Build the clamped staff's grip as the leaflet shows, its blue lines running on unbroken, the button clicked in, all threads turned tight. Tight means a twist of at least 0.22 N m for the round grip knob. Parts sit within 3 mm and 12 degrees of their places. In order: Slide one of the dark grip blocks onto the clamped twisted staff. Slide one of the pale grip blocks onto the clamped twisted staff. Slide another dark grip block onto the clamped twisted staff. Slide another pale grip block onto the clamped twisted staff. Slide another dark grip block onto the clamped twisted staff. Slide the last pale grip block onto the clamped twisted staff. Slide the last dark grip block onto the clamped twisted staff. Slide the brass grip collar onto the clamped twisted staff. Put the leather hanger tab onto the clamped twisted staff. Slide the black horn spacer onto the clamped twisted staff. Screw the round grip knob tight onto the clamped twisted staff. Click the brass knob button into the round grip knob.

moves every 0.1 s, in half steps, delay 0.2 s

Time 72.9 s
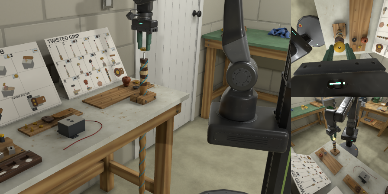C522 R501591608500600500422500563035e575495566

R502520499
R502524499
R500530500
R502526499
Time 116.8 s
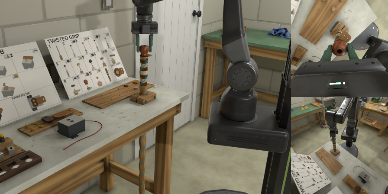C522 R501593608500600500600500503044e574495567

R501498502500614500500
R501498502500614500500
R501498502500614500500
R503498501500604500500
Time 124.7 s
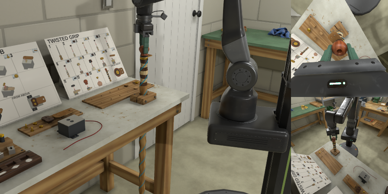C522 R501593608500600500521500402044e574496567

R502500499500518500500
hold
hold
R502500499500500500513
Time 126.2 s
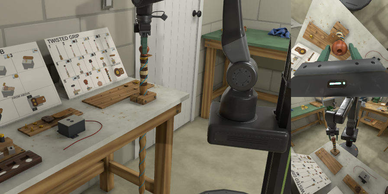C522 R501594608500600500517500401057e573496567

R502500499500386500500
R502500499500386500500
R502498499500386500500
R500498500500386500500
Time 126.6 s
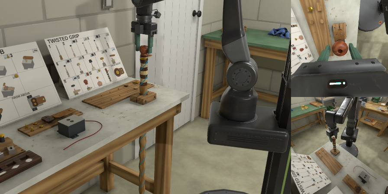C522 R500594608500600500585500447057e574496567

R502500499500386500500
R502500499500386500500
R502498499500386500500
R500498500500386500500
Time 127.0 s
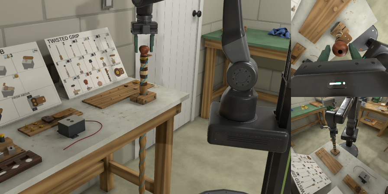C522 R500594608500600500595500531057e574496567

R502500499500386500500
R502500499500386500500
R502498499500386500500
R502498499500386500500
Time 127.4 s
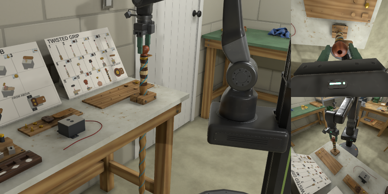C522 R500594608500600500538500592057e574496567

R502500499500386500500
R500500500500386500500
R500498500501386502500
R502498499501386502500
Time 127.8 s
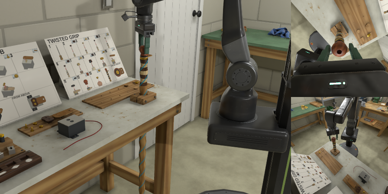C522 R501594608500600499454500589057e574496567

R504500500500386500500
R502500499500386500500
R500500500500386500500
R502498499501386502500
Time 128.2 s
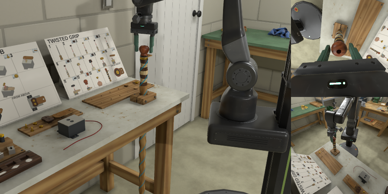C522 R501594608500600499403500522057e574496567

R502498499501388502500
R502498499500398500500
R502500499500416500493
R502500499500450500500
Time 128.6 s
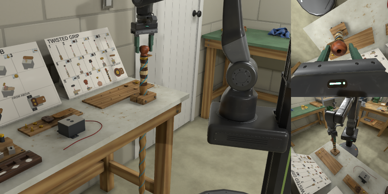C522 R501593608500600500420500440057e574496567

hold
R500498500500498500493
hold
R500500500500500500493
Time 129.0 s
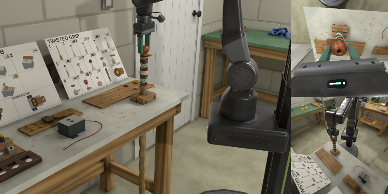C522 R501594608500600500450500413050e573496567

hold
hold
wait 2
R500500500500536500500
R500500500500574500500
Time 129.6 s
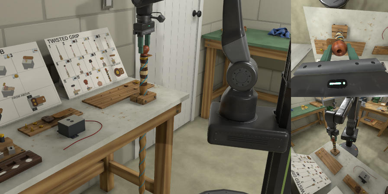C522 R501594608501600500450500413044e573496567

R500500500501596502500
R500500500501608502500
R499500498500612500500
R499500498500612500500
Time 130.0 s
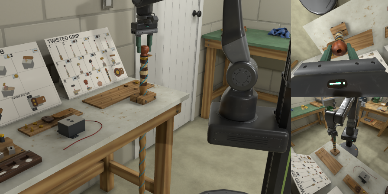C522 R501594608500600500411500454044e573496567

R499500498500612500500
R499500498500614500500
R499500498500614500500
R499500498500612500500
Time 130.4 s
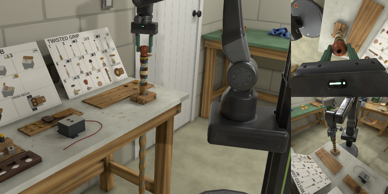C522 R501594608500600500407500536044e574496567

R497500499500612500500
R497500499500612500500
R497500499500612500500
R497500499500614500500
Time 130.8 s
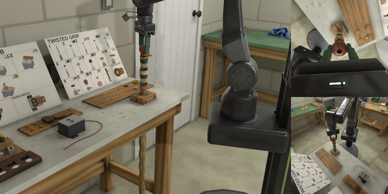C522 R501594608500600500467500594044e574496567

R497500499500614500500
R498500501500612500500
R498500501500612500500
R498500501500610500500
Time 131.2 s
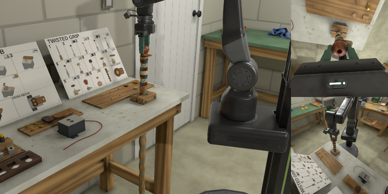C522 R501594608500600500550500587044e574496567

R498500501500602500500
R498500501502588499500
R498500501502566499500
R498500501500546500500
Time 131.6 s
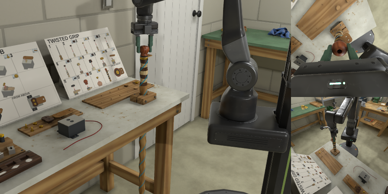C522 R501594608500600500597500526044e574496567

R498500501500538500500
R500500500500538500504
R499500498500540500500
R499500498500540500500
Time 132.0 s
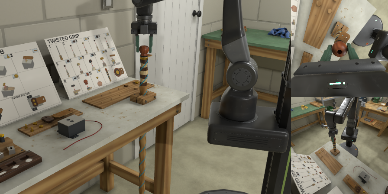C522 R501594608500600500600500491045e573496567

R499500498501540502500
R499500498501540502500
R499500498500540500500
R500500500500538500500
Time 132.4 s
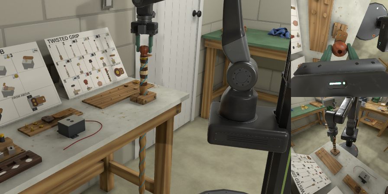C522 R501594608500600500593500464045e573496567

R500500500500524500500
R500500500500510500500
hold
hold
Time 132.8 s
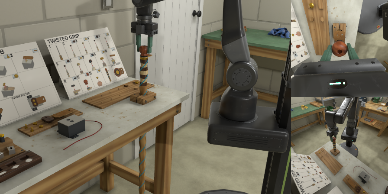C522 R501594608500600500584500446044e573496567

R500500500500514500500
R500500500500526500500
R499500498500520500500
R499500498500510500500
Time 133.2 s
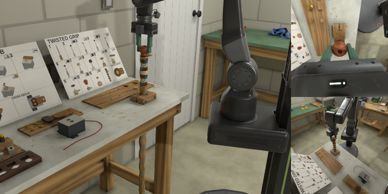C522 R501594608501600500581500441044e573496567

hold
hold
R500500500500504500515
hold
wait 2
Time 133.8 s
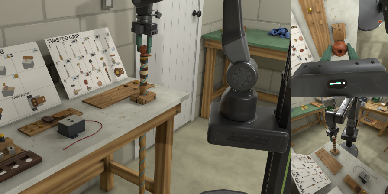C522 R501594608501600500578499437044e573496567

R500500500
hold
hold
hold
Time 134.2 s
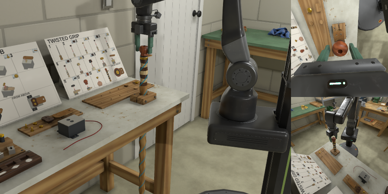C522 R500594608501600500577499436059e573496567

R512494511
R523488526
R538482545
R545484559501496502493
R532504565501484502500
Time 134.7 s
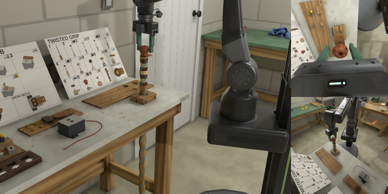C522 R503593611501600500576499436059e574495567

R513530565500474500500
R493550556499468498500
R480558548502464499493
R476560544503462501500
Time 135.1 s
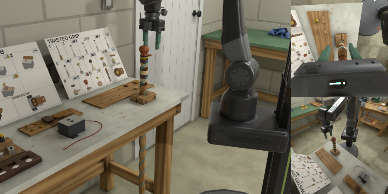C522 R509594625500600500583500444052e574496572

R477560543501462502493
R477562543500464500500
R476562544500464500497
R477560543501462502500
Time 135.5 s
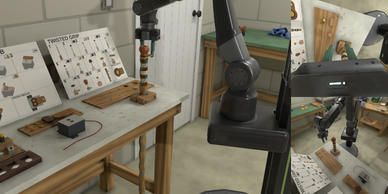C522 R504607635500600500595500470038e562501581

R477560543501462502500
R477560543503464501500
R477560543503464501500
R477560543500464500500
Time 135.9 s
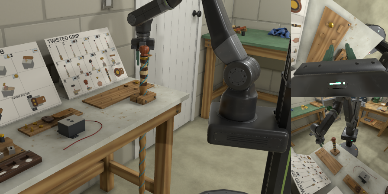C522 R499621645500600499600500498035e551509591

R478558540500464500500
R484544531501472502500
R489528521501482502500
R495512510501490502500
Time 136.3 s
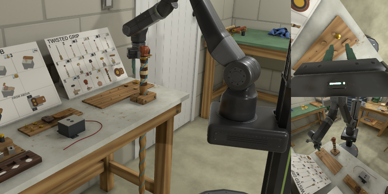C522 R494635655501600500597499526035e541519600

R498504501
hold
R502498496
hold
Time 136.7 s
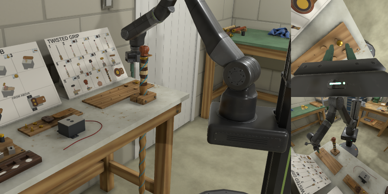C522 R492639658500600500594500534035e539522603

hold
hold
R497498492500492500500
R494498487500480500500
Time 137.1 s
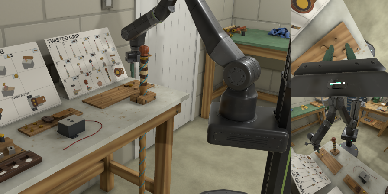C522 R492639658500600500594500534035e539522603

R493498485500472500500
R492498484500468500500
R491498482500468500500
R489498483500468500500
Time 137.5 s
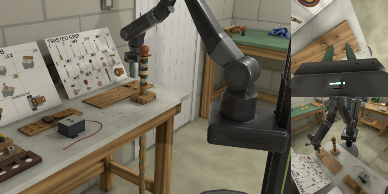C522 R491639656500600500589500546035e538521602

R489498483500466500500
R491498482500466500500
R491498482500468500500
R491498482500468500500
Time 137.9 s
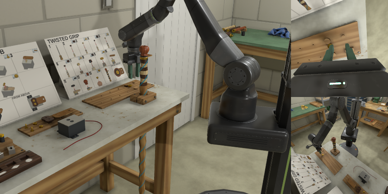C522 R488639653500600500574500567035e537521600

R489498483500466500500
R490498485501468502500
R493498485501472502500
R494496487500476500500
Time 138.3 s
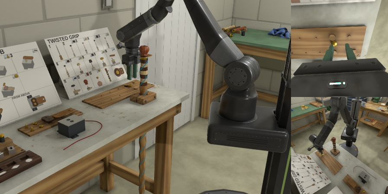C522 R486639649500600500555500584035e536521598

R497498492
R500498496500496500500
hold
hold
